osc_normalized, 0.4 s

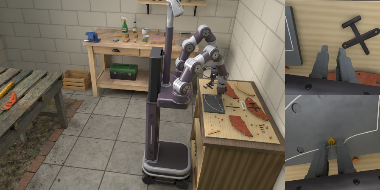R 378 52 46, 0 0 -100, 0 100 0, 20. L 337 242 88, 0 0 -100, 17 98 0, 20. Base. Camera -7 -1654 1097, -12 84 -53, 99 15 1

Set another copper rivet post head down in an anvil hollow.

[0.009, -0.199, 0.152, -0.003, 0.002, 0.036, 0.57, 0.000, 0.000, 0.000, 0.000, 0.000, 0.000, 0.58, 0.000, 0.000, 0.000]
